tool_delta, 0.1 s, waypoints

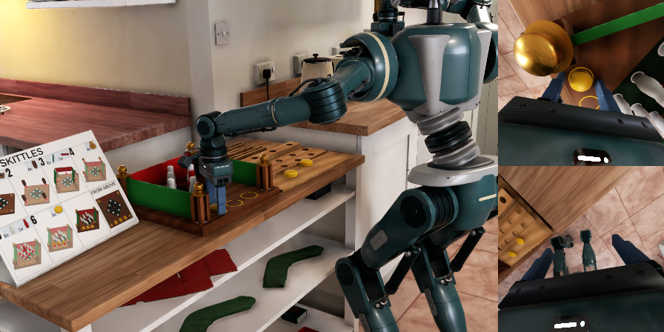R 462 246 1967, 0 100 0, 89 0 46, 110. L -104 522 1349, 0 100 0, -40 0 92, 57. Base. Camera 1295, -1 30 95, 100 4 0

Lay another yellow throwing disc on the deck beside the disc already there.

R500500500 L500500475500500500500 B500500500
